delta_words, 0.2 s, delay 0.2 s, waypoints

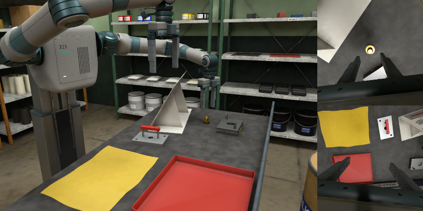R 20 158 975, 0 100 0, 63 0 77, 128. L 274 456 1388, 0 100 0, 84 0 55, 64. Base. Camera 563, -1 31 95, 100 2 0

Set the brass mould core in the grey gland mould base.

R right 0 tipaway 0 L right 1 down 22 cw 1 B500500500
